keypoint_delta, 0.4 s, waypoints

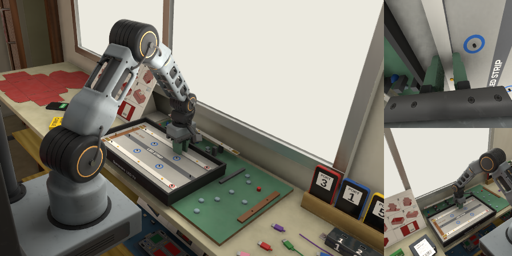R -1 647 1059, 0 100 -1, -72 -1 -70, 18. Base. Camera 698, 3 47 88, 100 -6 0

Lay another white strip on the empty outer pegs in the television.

R500500500511500511489500490 B500500500
